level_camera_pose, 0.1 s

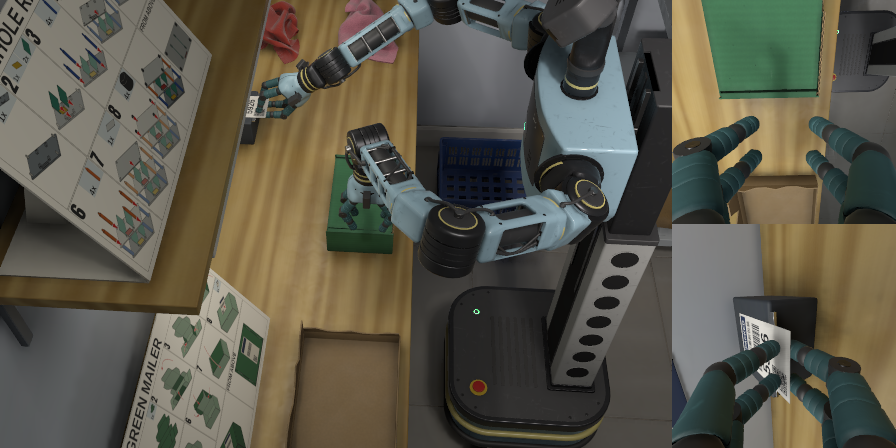R -221 1357 1455, -78 62 7, 61 79 -5, 2, tips 19 -11 131, 19 8 132, -19 8 132, -19 -11 131. L 25 1280 1029, 0 100 0, 99 0 -12, 45, tips 19 30 131, 19 -30 131, -19 -30 131, -19 30 131. Base. Camera 2235, -3 78 62, 100 3 0
R445839614422562507561579495002t500500500i500500500m500500500r500500500 L506820507500600500599500488045t500500500i500500500m500500500r500500500 B500500500

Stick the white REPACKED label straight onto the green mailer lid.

R445839614422562507561579494000t500511496i500492495m500487495r500514495 Lt500500499
